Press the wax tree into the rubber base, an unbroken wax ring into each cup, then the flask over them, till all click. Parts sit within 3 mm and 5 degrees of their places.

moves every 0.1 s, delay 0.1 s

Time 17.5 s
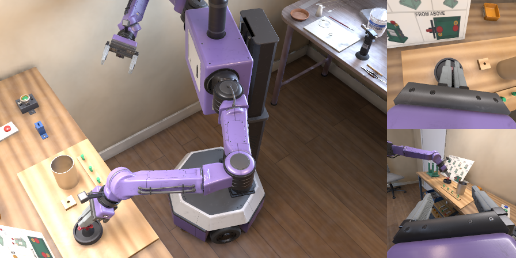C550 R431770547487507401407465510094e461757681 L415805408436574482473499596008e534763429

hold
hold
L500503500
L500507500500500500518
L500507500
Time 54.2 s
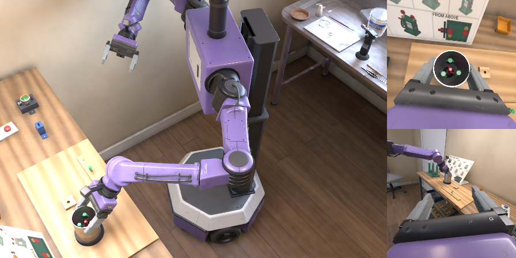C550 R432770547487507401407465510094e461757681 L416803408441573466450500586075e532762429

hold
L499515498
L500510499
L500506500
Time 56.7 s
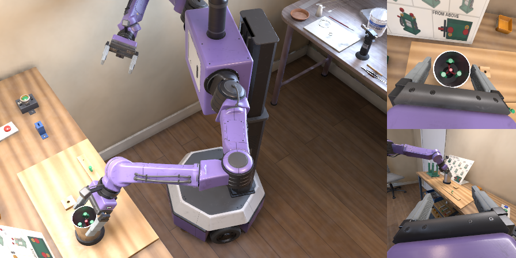C550 R431770546487507401407465510094e461757681 L416803408442575467450499586094e532762429

hold
hold
L504492502
L508483504
L517470509
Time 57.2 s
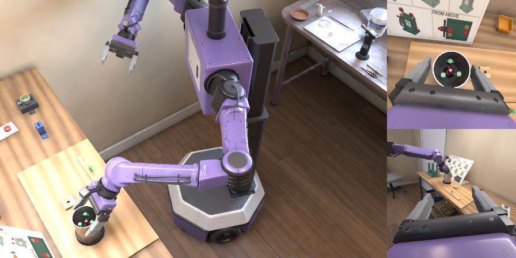C550 R431770546487507401407465510094e461757681 L417802408442575467450499586094e533762429

L525462514
L532459519
L534460520
L529469517
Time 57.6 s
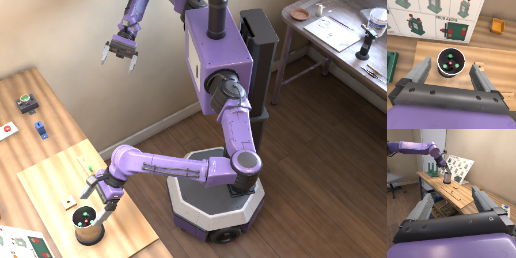C550 R431770546487507401407465510094e461757681 L424791413442574467450499586094e539762429

L521478512
L512489506
L505496503
L501499501
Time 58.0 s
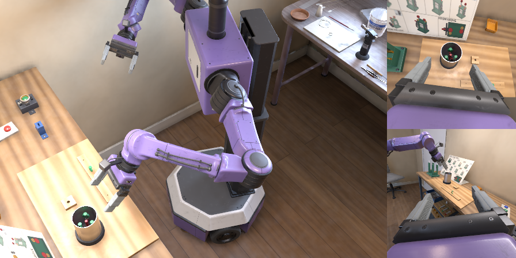C550 R431770547487507401407465510094e461757681 L432782417442575467450499586094e544764430

hold
hold
hold
hold
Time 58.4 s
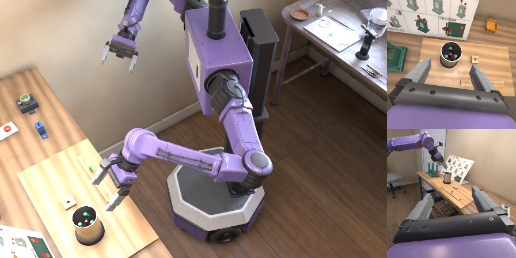C550 R431770547487507401407465510094e461757681 L432782418442575467450499586094e545764430

hold
hold
hold
hold
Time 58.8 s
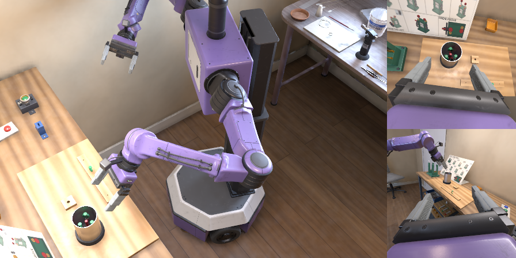C550 R431770547487507401407465510094e461757681 L432782418442575467450499586094e545764430

done
